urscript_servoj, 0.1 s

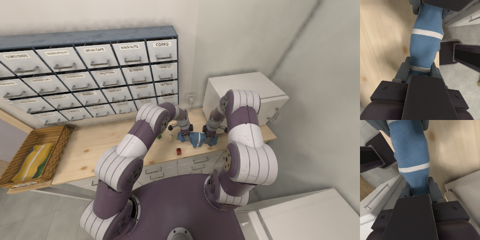R joints 17 8 57 88 9 26 -99, 383 -273 121, 2 7 -100, 96 -29 0, 44. L joints -38 44 24 72 22 37 -85, 417 -156 122, -7 -23 -97, -96 28 0, 48. Torso joints 809. Base. Head -11 52. Camera 17 -17 829, 61 -12 -78, -20 -98 0
servoj([0.3007, 0.1463, 0.9985, 1.5442, 0.1635, 0.4572, -1.7256]) # right
rq_move(137) # right
servoj([-0.6690, 0.7663, 0.4205, 1.2526, 0.3767, 0.6432, -1.4842]) # left
rq_move(125) # left
set_torso([0.809])
set_base([0.000, 0.000, 0.0000])
set_head([-0.1997, 0.8989])

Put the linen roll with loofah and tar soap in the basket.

servoj([0.2901, 0.1144, 0.9642, 1.5539, 0.1468, 0.5173, -1.7483]) # right
rq_move(144) # right
servoj([-0.6671, 0.7071, 0.4181, 1.2950, 0.3643, 0.6504, -1.4208]) # left
rq_move(132) # left
